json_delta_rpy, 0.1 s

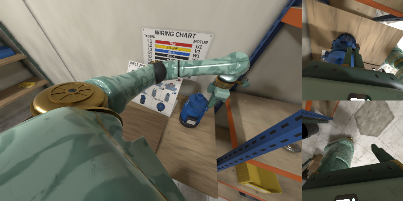R 258 -288 -13, 0 -1 -100, -12 -99 1, 110. L 548 175 217, -1 0 -100, -81 -58 1, 9. Base. Head 55 46. Camera 104 66 599, 40 57 -72, 82 -57 0

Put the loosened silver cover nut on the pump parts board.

{"left": {"position": {"x": -0.1, "y": -0.3, "z": 0.5}, "grip": 0.00}}
